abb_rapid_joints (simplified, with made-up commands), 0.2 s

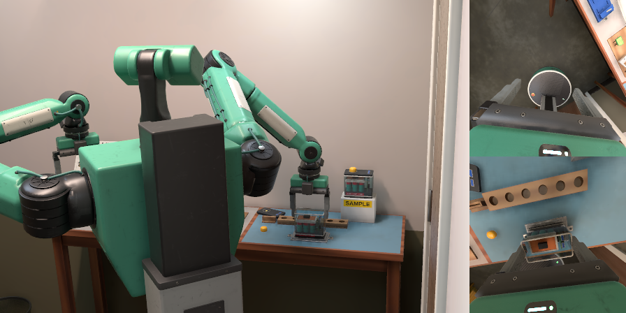R joints 121 4 123 123 77 46 108, 335 -555 80, -1 0 -100, -65 -76 0, 92. L joints 103 36 -82 117 -74 99 -97, 463 108 280, 0 0 -100, 0 -100 0, 110. Torso joints 529. Camera -1248 378 806, 88 -38 -28, -41 -91 -5
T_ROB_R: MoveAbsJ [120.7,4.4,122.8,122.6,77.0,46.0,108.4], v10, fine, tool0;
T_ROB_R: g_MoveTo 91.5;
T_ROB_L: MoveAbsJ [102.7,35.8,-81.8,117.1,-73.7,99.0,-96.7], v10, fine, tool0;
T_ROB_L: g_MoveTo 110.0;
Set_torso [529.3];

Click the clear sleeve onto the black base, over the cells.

T_ROB_R: MoveAbsJ [120.2,4.8,123.2,122.4,77.8,45.6,107.9], v30, fine, tool0;
T_ROB_R: g_MoveTo 81.8;
